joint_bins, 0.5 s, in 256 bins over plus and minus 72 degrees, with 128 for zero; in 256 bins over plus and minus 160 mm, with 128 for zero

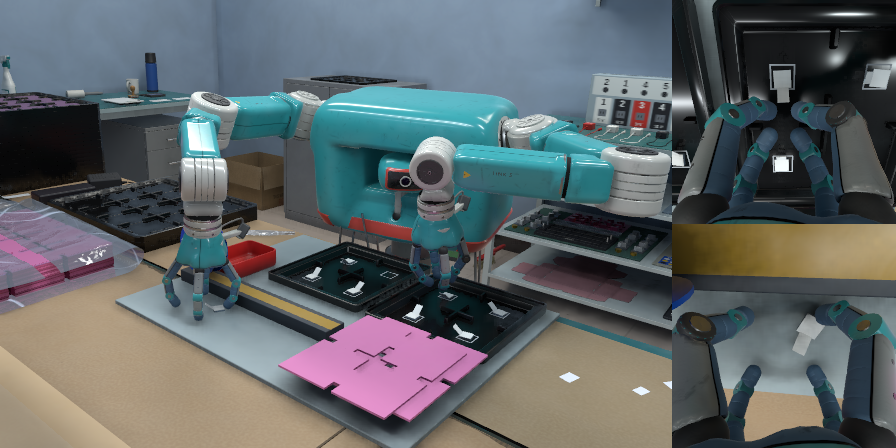R joints 101 27 -92 54 103 -83 9, 598 -124 774, -1 -9 -100, 81 58 -7, 68, tips 0 -41 123, 43 0 123, 0 40 123, -41 0 123. L joints 82 61 -65 120 103 -96 23, 362 206 808, -21 4 -98, -56 81 16, 22, tips 0 18 123, 18 0 123, 0 -17 123, -18 0 123. Torso joints 274. Base. Camera 1293 535 1219, -82 -48 -31, -51 86 2

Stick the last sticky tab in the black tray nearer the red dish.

127 126 129 119 128 127 121 138 128 128 128 126 128 128 128 128 128 128 128 128 128 128 128 128 128 128 128 44 128 128 128 128 128 128 128 128 128 128 128 128 128 128 128 128
